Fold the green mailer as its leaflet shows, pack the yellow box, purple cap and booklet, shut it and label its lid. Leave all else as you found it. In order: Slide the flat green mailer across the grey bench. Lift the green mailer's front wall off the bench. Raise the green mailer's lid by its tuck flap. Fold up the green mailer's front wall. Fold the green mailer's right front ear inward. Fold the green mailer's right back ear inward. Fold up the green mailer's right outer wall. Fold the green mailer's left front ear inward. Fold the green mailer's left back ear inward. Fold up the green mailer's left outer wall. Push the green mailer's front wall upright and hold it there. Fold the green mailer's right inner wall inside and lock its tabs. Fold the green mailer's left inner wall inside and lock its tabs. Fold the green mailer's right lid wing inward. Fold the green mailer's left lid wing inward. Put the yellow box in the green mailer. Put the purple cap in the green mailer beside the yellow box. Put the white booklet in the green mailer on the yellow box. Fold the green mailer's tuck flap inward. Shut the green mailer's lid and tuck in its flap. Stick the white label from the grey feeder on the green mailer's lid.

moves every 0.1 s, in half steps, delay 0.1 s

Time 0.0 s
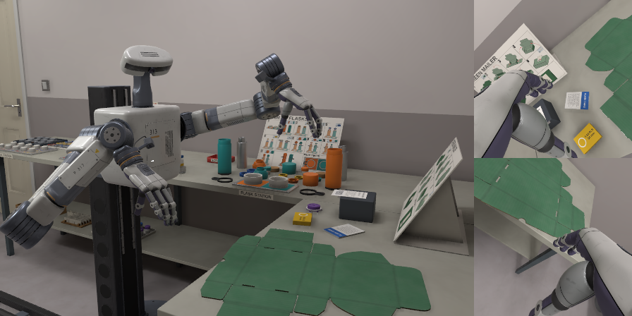C512 R443588498500600500587500451096t515488623i521606624m504606625r487607622l472604602e361594496 L542543560500600500413500549096t515512623i521394624m504394625r487393622l472396602e524528648

hold
R500496500 L500496500
R500488500e500488500 L500488500e500488500
R500476500e500474502 L500476500e500474500
R500462500e498462502 L500462500e500462500
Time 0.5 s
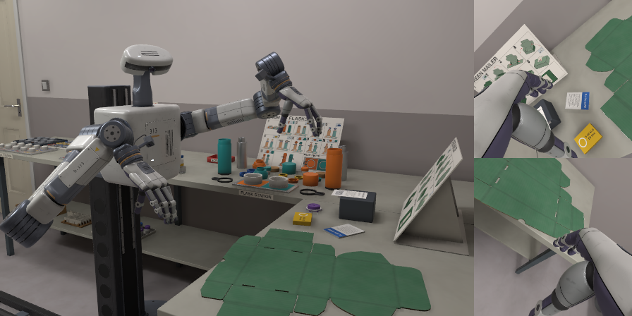C512 R443586498500600500587500451096t515488623i521606624m504606625r487607622l472604602e361593495 L542541560500600500413500549096t515512623i521394624m504394625r487393622l472396602e524527648

R500452500e502454498 L500452500e500454500
R500444500e505446493 L500444500e498450498
R500450500e503450495 L500450500e498454498
R500456500e500456498 L500456500e500458500
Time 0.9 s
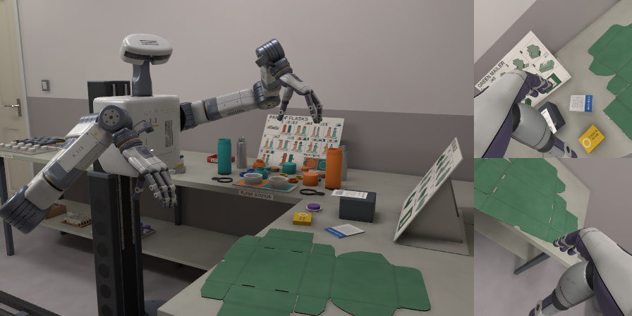C512 R443575498500600500587500451096t515488623i521606624m504606625r487607622l472604602e362583495 L542530560500600500413500549096t515512623i521394624m504394625r487393622l472396602e524518648

R500458500e500458500 L500458500e500458500
R500458500e500458500 L500458500e500458500
R500460500e500460502 L500460500e500458500
R500460500e500460502 L500460500e500460500
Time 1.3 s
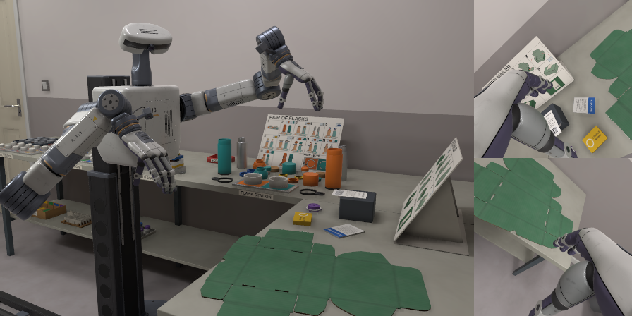C512 R443566498500600500587500451096t515488623i521606624m504606625r487607622l472604602e362574495 L542521560500600500413500549096t515512623i521394624m504394625r487393622l472396602e524509648

R500458500e500458500 L500458500e500458500
R500458500e500458500 L500460500e500458500
R500460500e498458502 L500460500e500458500
R500458500e500456500 L500456500e500456500
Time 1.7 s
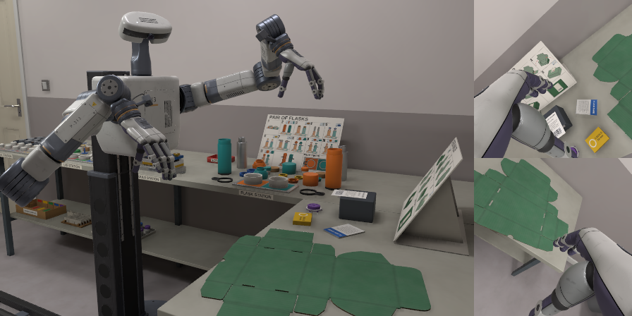C512 R443558498500600500587500451096t515488623i521606624m504606625r487607622l472604602e362565495 L542513560500600500413500549096t515512623i521394624m504394625r487393622l472396602e524500648

R500458500e500458500 L500458500e500458500
R500458500e500460500 L500458500e500460500
R500462500e498462502 L500464500e500462500
R500470500e497468507 L500470500e502464502
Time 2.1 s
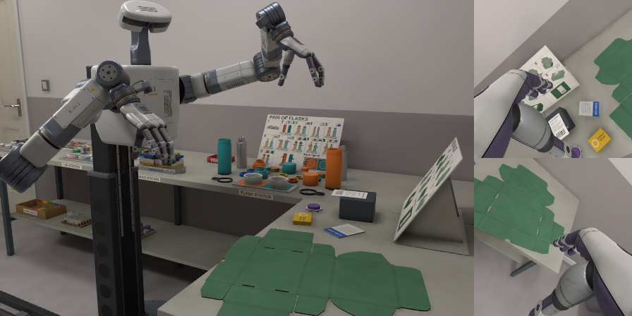C512 R443549498500600500587500451096t515488623i521606624m504606625r487607622l472604602e362556495 L542504560500600500413500549096t515512623i521394624m504394625r487393622l472396602e524491648

R500482500e496480509 L500482500e503476504
hold
L500500500
hold
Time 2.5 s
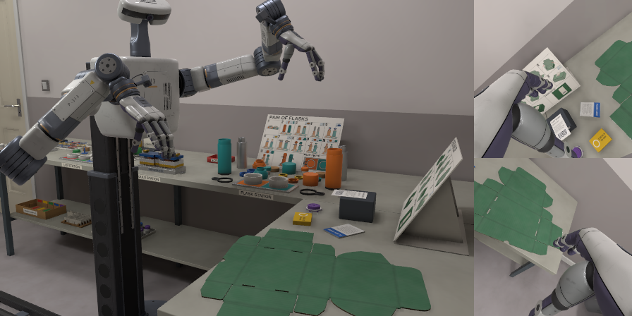C512 R443546498500600500587500451096t515488623i521606624m504606625r487607622l472604602e361552496 L542501560500600500413500549096t515512623i521394624m504394625r487393622l472396602e524486648

hold
hold
B503500499
B514500493
B529500486
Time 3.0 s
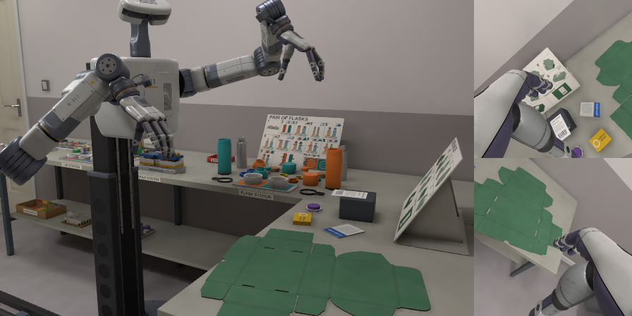C512 R443546498500600500587500451096t515488623i521606624m504606625r487607622l472604602e361552496 L542501560500600500413500549096t515512623i521394624m504394625r487393622l472396602e525486648

B540501481
B542501480
B532501484
B516501492
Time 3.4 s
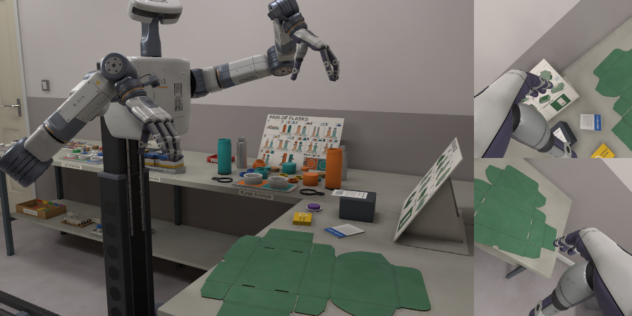C512 R450546489500600500585500447096t515488623i521606624m504606625r487607622l472604602e368552491 L552501545500600500415500553096t515512623i521394624m504394625r487393622l472396602e538486635

hold
hold
hold
hold
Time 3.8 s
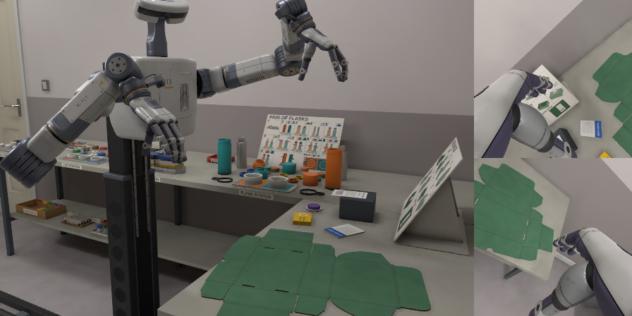C512 R451545487500600500584500446096t515488623i521606624m504606625r487607622l472604602e370552489 L554500542500600500416500554096t515512623i521394624m504394625r487393622l472396602e542486631

hold
hold
hold
hold
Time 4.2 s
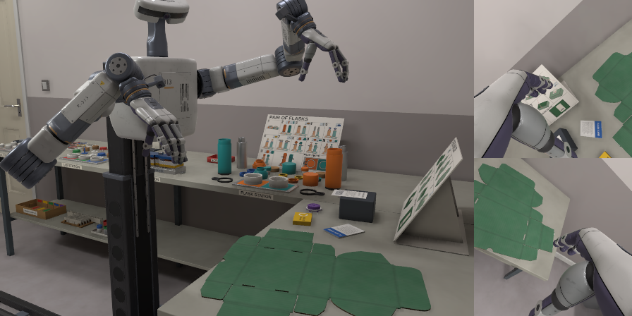C512 R452546486500600500584500446096t515488623i521606624m504606625r487607622l472604602e369552490 L555501542500600500416500554096t515512623i521394624m504394625r487393622l472396602e542486631

hold
hold
Rt504502501i500502499
Rt531521502i501510496m500507499r500502499
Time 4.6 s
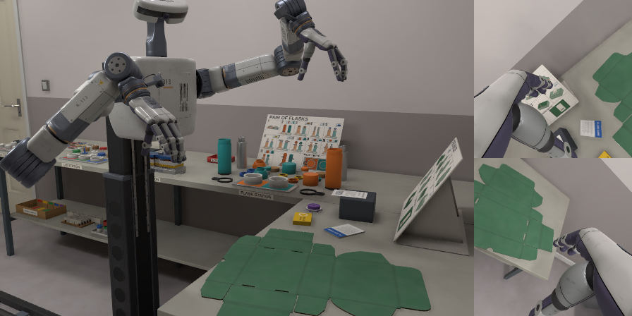C512 R451546487500600500584500446096t515488623i521606624m504606625r487607622l472604602e369552490 L554501542500600500416500554096t515512623i521394624m504394625r487393622l472396602e542486631

Rt556551491i503526485m500518496r499512496l498504498
Rt556579471i505534477m500532489r497520491l494509493
Rt522590454i505529477m500537480r496533479l490515487
Rt491570459m501525485r496525482l490516485
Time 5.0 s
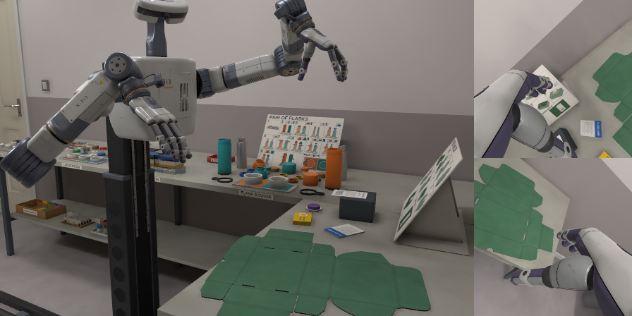C512 R451546487500600500584500446080t569531616i524627613m504624622r486618618l470607601e369552489 L554501542500600500416500554096t515512623i521394624m504394625r487393622l472396602e542486631

Rt480540476i501506493m501512491l493511488
Rt488513492i500501499m500504496r499500500l497503496
Rt493500504i501495505m500483512r500490509l499500500
Rt491491512i502487512m500426517r503453521l501484512
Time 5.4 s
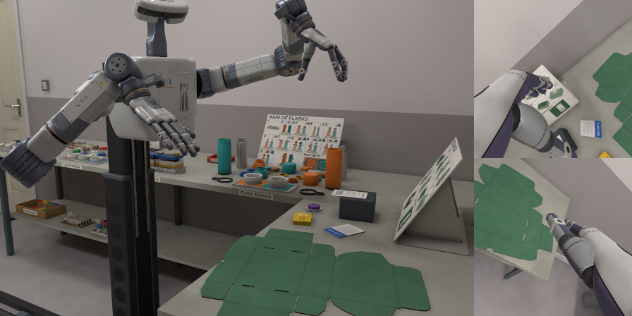C512 R451546487500600500584500446030t562600576i526641600m505650606r483642601l461621588e369552489 L554501542500600500416500554096t515512623i521394624m504394625r487393622l472396602e542486631

Rt484485516i503480515m501394483r506409499l510440514
Rt476482513i502475516m501413447r507408454l517418483
Rt480486509m501459445r505443438l515436456
Rt488493503i500490505l509474454
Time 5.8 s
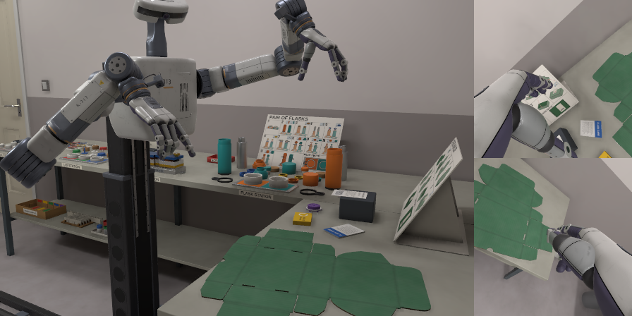C512 R451546487500600500584500446000t545587593i529622616m505546597r488552605l468563603e369552489 L554501542500600500416500554096t515512623i521394624m504394625r487393622l472396602e542486631

Rt496497500i499495502l504498478
Rt498498500m500501494r500501496l501500494
Rt500498500m500501495l501500496 Lt503498501i500498499
Rt500499500l500500498 Lt530479502i501490496m500493499r500498499
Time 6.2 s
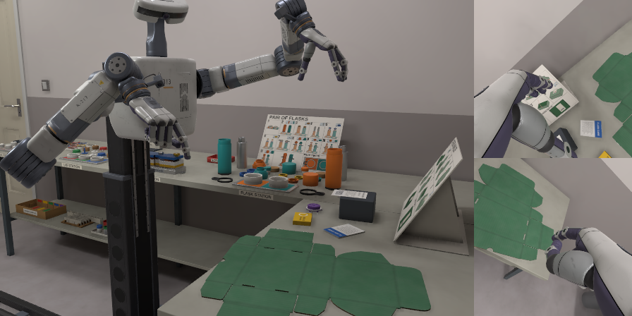C512 R451546487500600500584500446000t533579595i529611621m505540568r490537560l478537557e369552489 L554501542500600500416500554096t515512623i521394624m504394625r487393622l472396602e542486631

Rl500500498 Lt556449491i503474485m500482496r499488496l498497498
Rl500500499 Lt556421471i505466477m500468489r497480491l494491493
Lt523410454i505471477m500462480r495468480l490485487
Lt491430459m500475485r496475482l490482483
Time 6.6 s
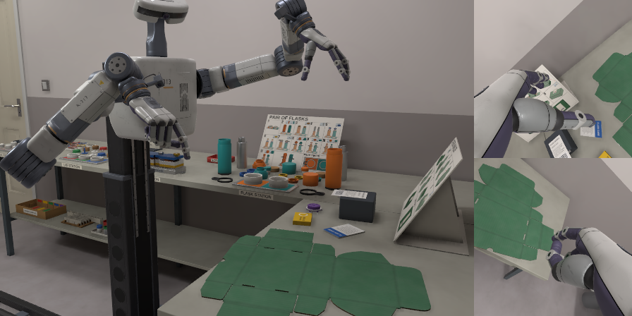C512 R451546487500600500584500446000t533578595i529610621m506540564r490538559l478537555e369552489 L554501542500600500416500554080t569469617i524373613m504376622r486382618l470394601e542486631

Lt479460476i501494493l493488487
Lt488487493i500499499m501497497r500499499l497497497
Lt493499503i501505505m500518512r501511509l499501501
Lt491509511i502513512m501574517r503548521l501517512
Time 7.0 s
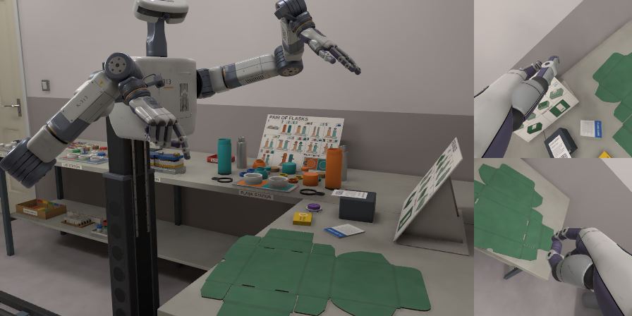C512 R451546487500600500584500446000t533578595i529610621m506540564r490538559l478537554e369552489 L554501542500600500416500554031t561400577i526359600m504351607r483358601l461378587e542486631

Lt483515515i503520516m501606482r506591499l509559514
Lt477519513i502525516m501586447r506591454l516581484
Lt480514509m501541445r504556438l515564455
Lt490507502i500512505l510528453
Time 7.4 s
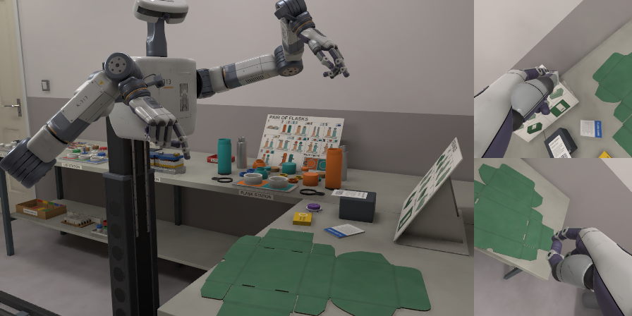C512 R451546487500600500584500446000t533578595i529610621m506540564r490538559l478537554e369552489 L554501542500600500416500554000t544413592i529378616m505454597r489448605l468435602e542486631

Lt495503500m500501493l504502475
Lt499502500m500499494l501499493
R502500498 Lr500500499
R508502490501502496500 Lt500501500
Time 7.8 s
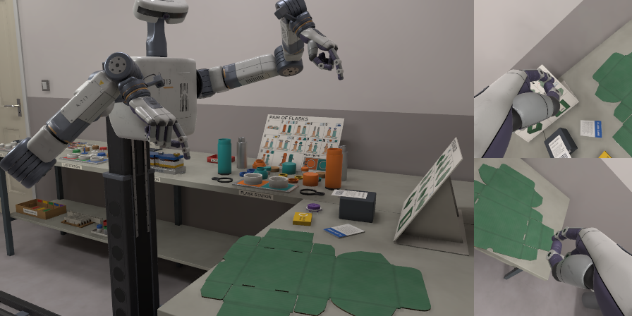C512 R451546487500600500584500446000t533578595i529610621m506540564r490538559l478537554e369552489 L554501542500600500416500554000t533421594i529390621m505461567r490462559l478463555e542486631

R521504471502508491500e513518505
R537510450505514485500e524530509
R553518428506520478500e534540516
R563530408505524476500e545550522
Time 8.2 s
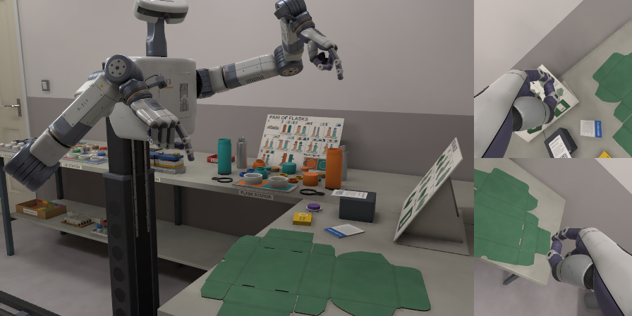C512 R456547481506600502581496441000t533578595i528610621m506540564r490538559l478537554e372555490 L554501542500600500416500554000t533422594i529390621m506460564r490462559l478463555e542486631

R571544394504528477500e556556526
R574564391500530480500e567558529
R581584394497530486500e576558536
R585600405494526491500e584554540
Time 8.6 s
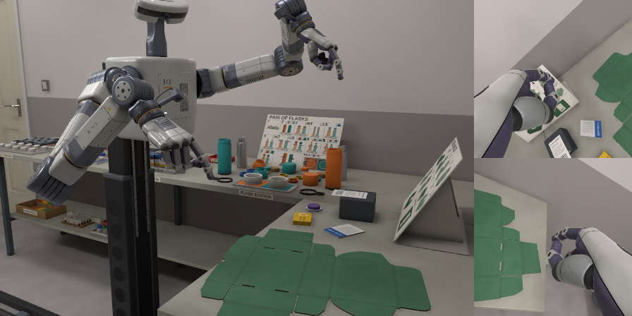C512 R471556460522597503567487427000t533578595i528610621m506540564r490538559l478537554e384566495 L554501542500600500416500554000t533422594i529390621m506460564r490462559l478463555e542486631

R589612423491520498500e588548544
R589616447489514504500e587542546
R592612469485510509500e587534546
R587600489484504511500e578524544
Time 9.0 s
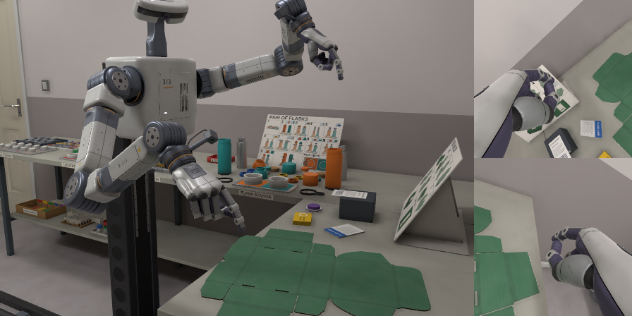C512 R489578444524597496555483419000t533578595i528610621m506540564r490538559l478537554e402575503 L554501542500600500416500554000t533422594i529390621m506460564r490462559l478463555e542486631

R580584504484498511500e569518539
R570568513484496509500e558512535
R554546514487496509500e542508526
R535528511491496506500e528504517
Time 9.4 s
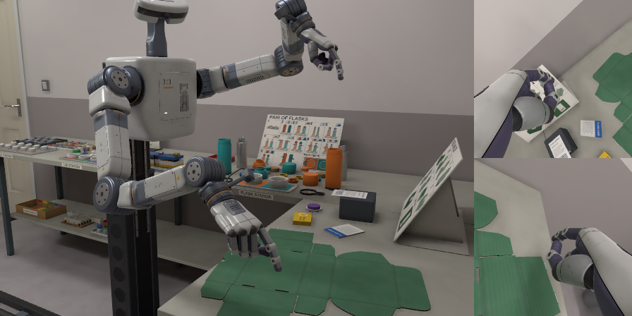C512 R506596443516598486557479421000t533578595i528610621m506540564r490538559l478537554e417579511 L554501542500600500416500554000t533422594i529390621m506460564r490462559l478463555e542486631

R515512505
R505504503
hold
hold
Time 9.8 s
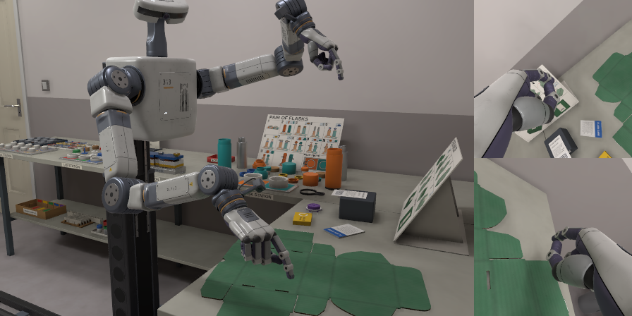C512 R510600445514597482559477423000t533578595i528610621m506540564r490538559l478537554e420580513 L554501542500600500416500554000t533422594i529390621m506460564r490462559l478463555e542486631

hold
L500502500
L502508498500502500500
L501518494500504500500
L502530487500506500500e505528495
L503542483500508500500e507546486
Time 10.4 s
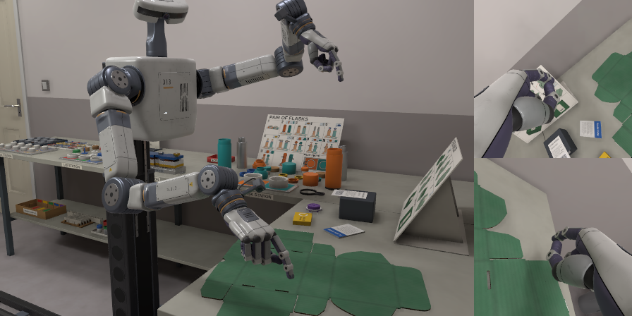C512 R510600445514597482559477423000t533578595i528610621m506540564r490538559l478537554e420580513 L554502541500600500417500556000t533422594i529390621m506460564r490462559l478463555e543487631

L502554479500510500500e508556488
L502566477498512498500e507560493
L499576476498514498500e505572493
Re500498500 L497582474498516498500e502586489
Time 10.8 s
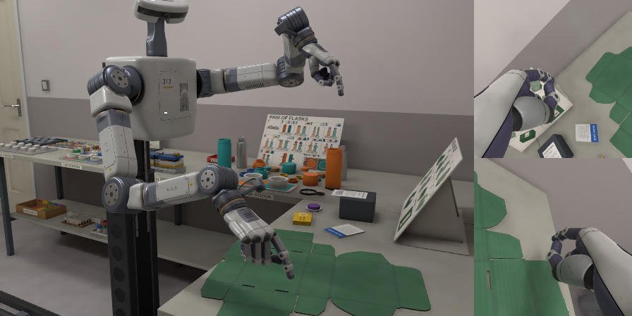C512 R510600445514597482559477422000t533578595i528610621m506540564r490538559l478537554e420580513 L555513537500600499421501561000t533422594i529390621m506460564r490462559l478463555e544498629

L495588475496516501500e498594490
L492596479496514499500e493598495
L491600484494514499500e485608499
R500500500 L489600484494514499500e478612502
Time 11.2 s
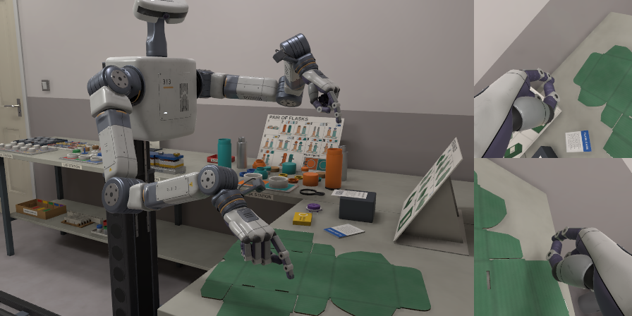C512 R510600445514597482559478422000t533578595i528610621m506540564r490538559l478537554e420579513 L554532532501600497428502570000t533422594i529390621m506460564r490462559l478463555e544517627

L488602490494512499500e473608507
L485602495493510497500e466608513
L484600501493508497500e458606516
L483600507493506497500e451604520
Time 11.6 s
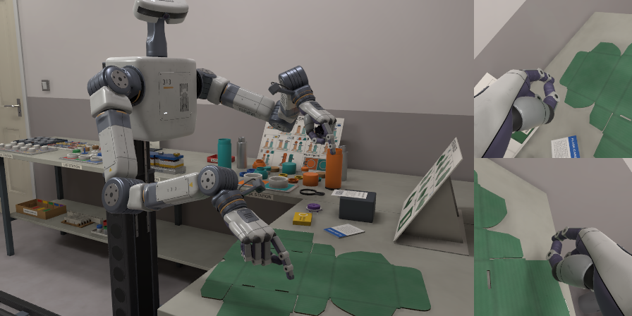C512 R510600445514597482559478422000t533578595i528610621m506540564r490538559l478537554e420580513 L551553530501600493435506576000t533422594i529390621m506460564r490462559l478463555e538540628

L485594515493504497500e446598525
L486590521495502497500e442590528
L487586525497500496500e438582529
L487580527499500494500e438572529
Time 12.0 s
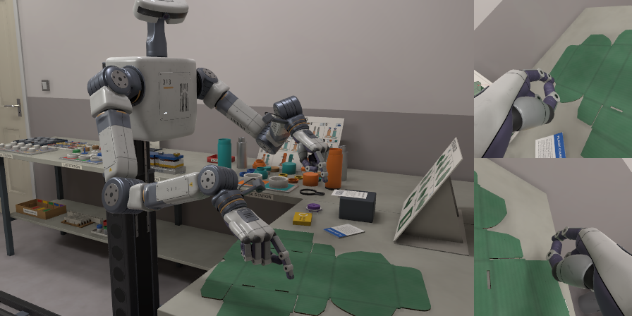C512 R510600445514597482559477422000t533578595i528610621m506540564r490538559l478537554e420580513 L548573532502599488438511577000t533422594i529390621m506460564r490462559l478463555e527561633

L487572529499498494500e441562530
L488564531501498496500e444554527
L490558531501498496500e448544527
L491548528501498496500e456536523
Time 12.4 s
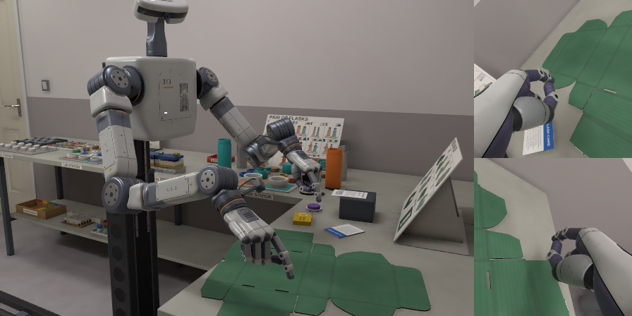C512 R510600445514597482559477422000t533578595i528610621m506540564r490538559l478537554e420579513 L545589538506599488437513577000t533422594i529390621m506460564r490462559l478463555e514574639

L493538524501498496500e463528520
L494530520502498498500e472520514
L496520513e481512508
L499510506502500500500
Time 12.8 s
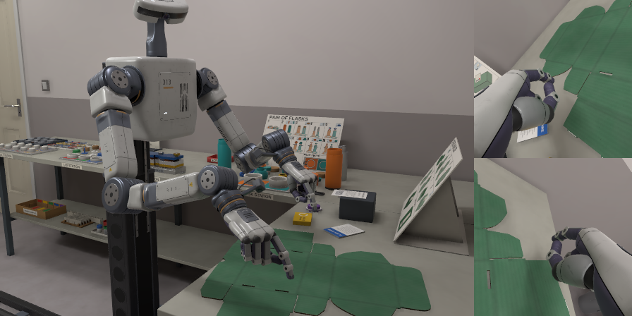C512 R510600445514597482559477422000t533578595i528610621m506540564r490538559l478537554e420580513 L544597544509599489437514576000t533422594i529390621m506460564r490462559l478463555e506581644

hold
L500500500
hold
hold
R502506500 L502506500
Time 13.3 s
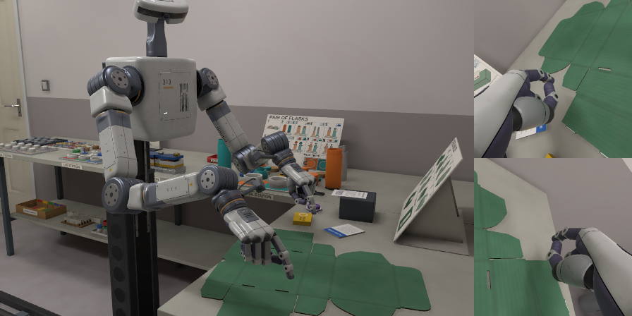C512 R510600445514597482559477422000t533578595i528610621m506540564r490538559l478537554e420580513 L544598545509599489437514576000t533422594i529390621m506460564r490462559l478463555e505581644

R504514499 L504514499
R508528498 L507528496
R509538496 L511540496
R513550495 L513548495
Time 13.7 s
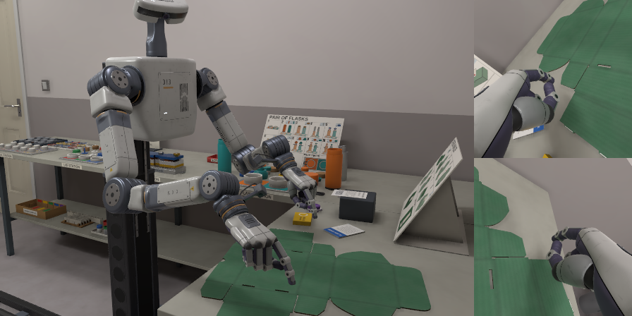C512 R511604444514597482559478423000t533578595i528610621m506540564r490538559l478537554e421580514 L545603544509599490437514576000t533422594i529390621m506460564r490462559l478463555e505582645

R515554495 L515554495
R514554497 L512554498
R509546496 L508548498
R504536499 L504538499
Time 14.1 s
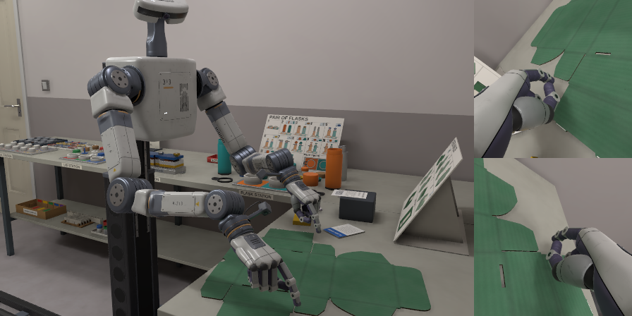C512 R514615443513597482559478422000t533578595i528610621m506540564r490538559l478537554e423580515 L548614543509599490437513576000t533422594i529390621m506460564r490462559l478463555e503583645

R500526500 L500528500
R500520500 L500518500
R500512500 L500510500
hold
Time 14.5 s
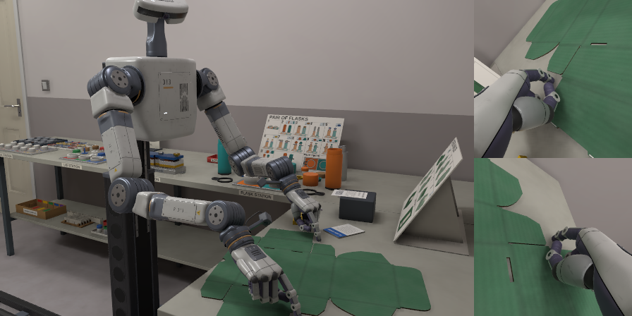C512 R514620443514597482559478422000t533578595i528610621m506540564r490538559l478537554e424580516 L548619543509599490437514576000t533422594i529390621m506460564r490462559l478463555e502583645

L500502500
Li500501501
Li499501501
hold
R500502502 L498502498
R499504506 L495502497
R496506513 L488504492500498500500
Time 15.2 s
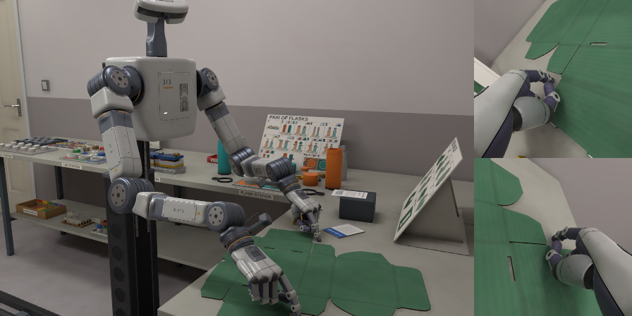C512 R514621443514597482559477422000t533578595i528610621m506540564r490538559l478537554e424580516 L548619543509599489437514576000t533422594i528390621m506460564r490462559l478463555e501584645

R493508516 L484506489i501501500
R485506515500496500500 L480504494500502500500
R478504513502492502500 L482504502
R469502510502486502500i501497502 L487504509502508502500
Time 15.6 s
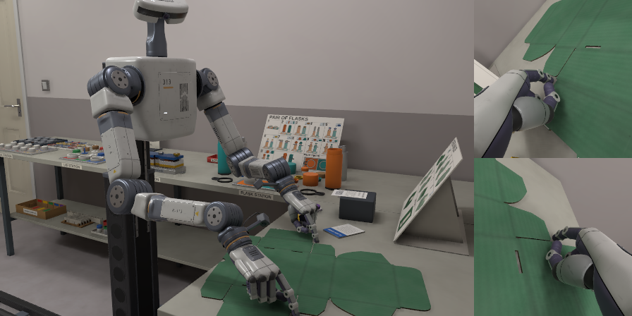C512 R513621446514597482560477423000t533578595i529612620m506540564r490538559l478537554e421582518 L545620542509599489436515576000t533422594i528389621m506460564r490462559l478463555e500584644

R465502509502480502500 L492502512502512502500i501503501
R460502506503476504500i500495502 L495502515500516500500i501504502
R456500507503472504500i500493502 L494502520500518500500i501505502
R455500509503470504500i499493503 L494502520502518502500
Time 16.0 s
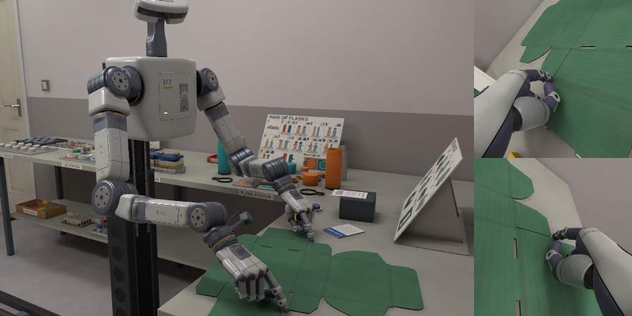C512 R506621448515598485569478431000t533578595i530614620m506540564r490538559l478537554e411582515 L543620544509599488442515580000t533422594i529388620m506460564r490462559l478463555e501584648

R455502511503470504500i499494502 L494502520502518502500i501505502
R457502509505472503500i499494502 L496502519502518500500
R456500507505470503500i500494502 L496502519500518500500i500505502
R458502506503470504500i500493502 L495502517500518502500
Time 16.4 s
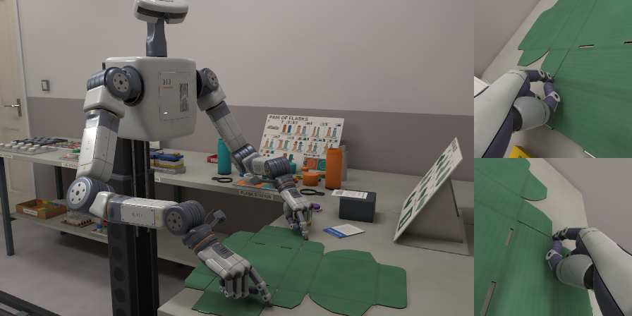C512 R497621450516598489582480447000t533578595i528612621m506540564r490538559l478537554e397579508 L542620548507599487453515587000t533422594i529389621m506460564r490462559l478463555e504582654

R458502506503470504500 L495504517502518502500i500505502
R461502508503470504500i500493502 L495504515502518500500
R461502508503470505500 L495504515502518500500
R461502508501470506500i500494502 L495504517502518502500
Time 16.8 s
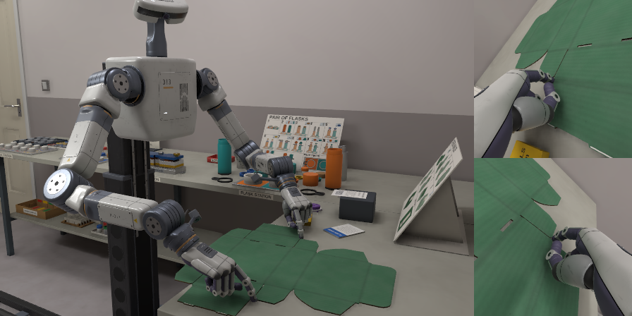C512 R488620452517598494592482466000t533578595i528610621m506540564r490538559l478537554e386572502 L541620551506599486464515592000t533422594i529389621m506460564r490462559l478463555e508579659

R463502507501470506500 L495504517502518502500
R467502507501472504500 L495504515502516502500i500504501
R473504505503476504500i501495502 L494504511502514500500
R480504504501484504500 L495504507502510500500
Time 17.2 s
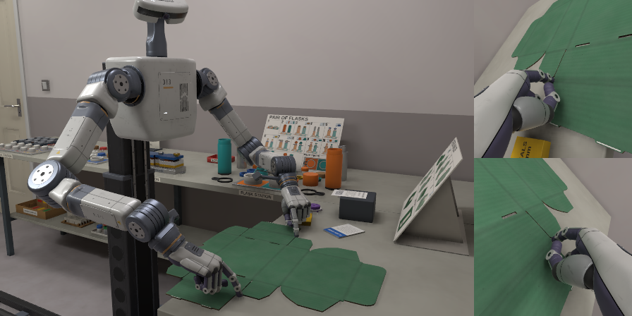C512 R481620453516599497598484485000t533578595i528608622m506540564r490538559l478537554e380567497 L540619554504599486475515596000t533422594i529389621m506460564r490462559l478463555e511576664

R488504500501490504500 L499504504502506502500i500505501
R494500499i501496502 L501500504502504502500
R500494498 L504494501
R504474497i501496502 L506474499
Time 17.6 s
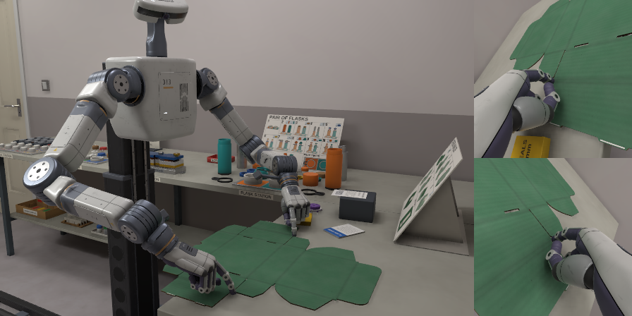C512 R478619454515599499599485493000t533578595i529609622m506540564r490538559l478537554e378565496 L539619555503599486480515597000t533422594i529391621m506460564r490462559l478463555e512575665

R502454500500498500500 L507454493502502500500i500504501
R481450518499494496500i500502499 L502444469503510504500i500498500
R455464542502490491500i499504498 L493452444505520507500i500496499
R436486558501486485500 L489468423508528511500i500495499
